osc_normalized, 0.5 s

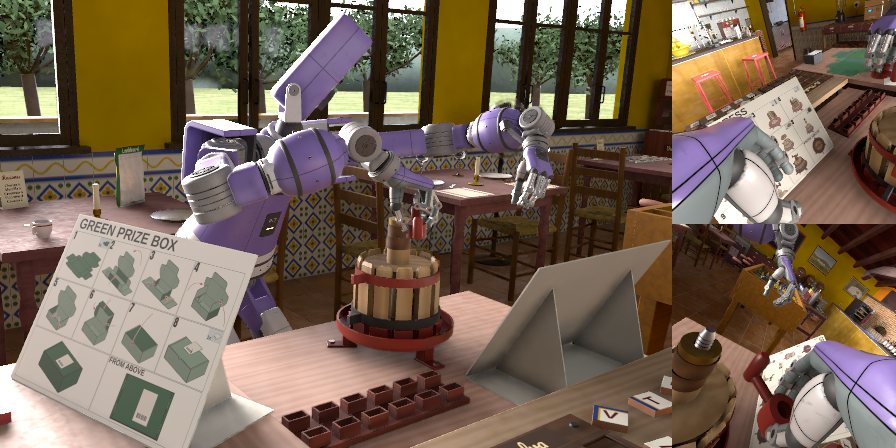R 529 -76 316, 9 17 -98, 45 87 20, 30, tips 15 24 124, 24 69 125, 6 70 125, -10 43 55. L 579 304 323, -21 -26 -94, -77 64 0, 30, tips 15 -24 124, 23 -69 125, 7 -69 125, -10 -40 66. Base. Camera 1252 -1227 616, -61 76 -22, 77 63 3

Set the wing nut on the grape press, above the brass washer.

[-0.470, 0.361, 0.290, 0.008, 0.001, 0.749, 0.67, -0.006, -0.015, 0.013, 0.004, 0.007, 0.003, 0.000, 0.000, 0.000, 0.000, 0.000, 0.000, 0.000, 0.000, 0.000, 0.000, 0.000, 0.000, 0.37, 0.000, 0.000, 0.000, 0.000, 0.000, 0.000, 0.000, 0.000, 0.000, 0.000, 0.000, 0.000, 0.000, 0.000, 0.000]
